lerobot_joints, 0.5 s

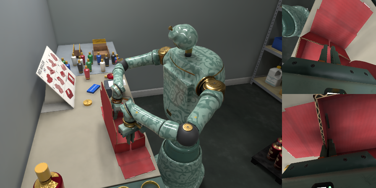R joints 79 32 -86 104 98 -103 105, 478 -120 17, 16 0 -99, 0 100 0, 3. L joints 89 38 -87 102 118 -109 22, 477 162 73, 0 0 -100, 97 22 0, 12. Torso joints 335. Base. Camera 731 879 875, -33 -76 -56, -92 39 1
{"right_j1.pos": 79.1, "right_j2.pos": 32.3, "right_j3.pos": -85.9, "right_j4.pos": 104.5, "right_j5.pos": 97.7, "right_j6.pos": -103.4, "right_j7.pos": 104.6, "right_grip.pos": 2, "left_j1.pos": 88.7, "left_j2.pos": 37.7, "left_j3.pos": -86.6, "left_j4.pos": 101.9, "left_j5.pos": 118.2, "left_j6.pos": -108.7, "left_j7.pos": 21.8, "left_grip.pos": 11, "t1.pos": 335.3, "forward.pos": 0.0, "left.pos": 0.0, "turn_left.pos": 0.0}

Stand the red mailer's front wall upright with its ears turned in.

{"right_j1.pos": 79.0, "right_j2.pos": 33.2, "right_j3.pos": -87.2, "right_j4.pos": 109.4, "right_j5.pos": 93.8, "right_j6.pos": -103.6, "right_j7.pos": 111.4, "right_grip.pos": 30, "left_j1.pos": 87.8, "left_j2.pos": 37.6, "left_j3.pos": -86.7, "left_j4.pos": 101.7, "left_j5.pos": 117.1, "left_j6.pos": -108.1, "left_j7.pos": 21.3, "left_grip.pos": 11, "t1.pos": 334.9, "forward.pos": 0.0, "left.pos": 0.0, "turn_left.pos": 0.0}
